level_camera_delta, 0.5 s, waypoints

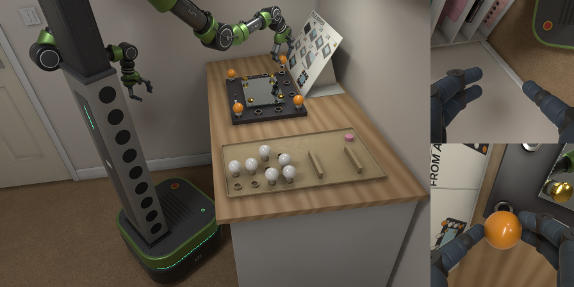R 252 682 1528, 0 100 0, -88 0 -48, 37, tips 0 -28 145, 12 26 146, -12 28 146. L -451 752 1448, 30 92 25, -70 39 -60, 46, tips 0 32 145, 12 -31 147, -12 -30 147. Base. Camera 1594, -7 61 79, 99 12 0

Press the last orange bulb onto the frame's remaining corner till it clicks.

R498518500500500500485t500505499i500497499m500496499 L500500500500500500501t500501500i500500500m500500500 B500500500
